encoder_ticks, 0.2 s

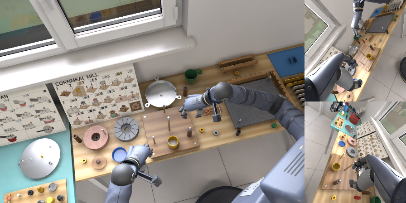R joints 50 24 -44 114 53 -88 13, 496 -23 265, 0 3 -100, 65 76 3, 34, tips 14 22 124, 24 71 125, 6 71 125, -10 41 66, -21 39 59. L joints 105 83 -94 126 102 -61 -7, 420 260 332, 0 0 -100, -64 77 0, 45, tips 15 -17 124, 24 -76 125, 6 -77 125, -10 -40 66, -21 -39 60. Torso joints 749. Base. Camera 134 310 1307, 44 -19 -88, -55 -83 -9
2620,2321,1553,3340,2652,1050,2200,34,14,22,124,24,71,125,6,71,125,-10,41,66,-21,39,59,3238,2987,980,3484,3211,1357,1967,45,15,-17,124,24,-76,125,6,-77,125,-10,-40,66,-21,-39,60,749,0,0,2048

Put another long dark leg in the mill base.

2618,2323,1555,3339,2654,1052,2197,34,15,22,124,24,71,125,6,71,125,-10,41,65,-21,40,59,3238,2981,980,3483,3208,1357,1972,45,15,-17,124,24,-76,125,6,-77,125,-10,-40,65,-21,-39,60,749,0,0,2023
